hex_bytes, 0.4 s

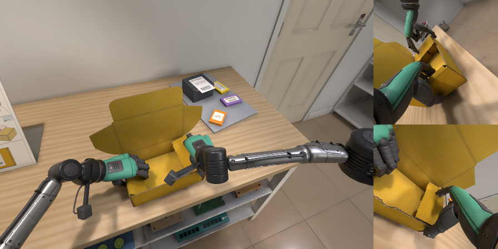R 43 532 362, 11 97 22, -37 -17 91, 96, tips 15 -9 122, 23 106 124, 6 107 125, -9 40 66, -21 39 59. L -150 581 308, 11 96 24, -91 20 -36, 49, tips 14 -14 124, 21 -79 125, 4 -77 125, -13 -74 122, -28 -76 109. Base. Camera 614, 2 72 70, 100 -3 0

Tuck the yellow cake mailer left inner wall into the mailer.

8008008008008008001B78008008008008008008008008008008008008008008008018087FC800800800A5980C7B67F47FF82A800800800800800800800800800800800800800
